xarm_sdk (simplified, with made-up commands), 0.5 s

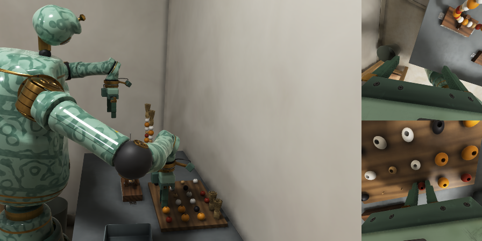R 451 -220 31, 0 0 -100, -13 -99 0, 19. L 360 332 215, 0 -1 -100, 1 -100 1, 110. Base. Camera 123 -1173 583, 35 90 -25, 94 -35 6
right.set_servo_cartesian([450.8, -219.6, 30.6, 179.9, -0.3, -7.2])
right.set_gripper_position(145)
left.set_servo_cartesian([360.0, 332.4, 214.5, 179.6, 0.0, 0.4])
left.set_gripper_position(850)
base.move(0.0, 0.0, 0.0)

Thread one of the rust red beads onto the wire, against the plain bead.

right.set_servo_cartesian([447.5, -216.7, 80.4, 180.0, -0.3, -7.2])
right.set_gripper_position(0)
left.set_servo_cartesian([359.9, 332.4, 214.6, 179.6, 0.0, 0.4])
base.move(0.0, 0.1, 0.0)
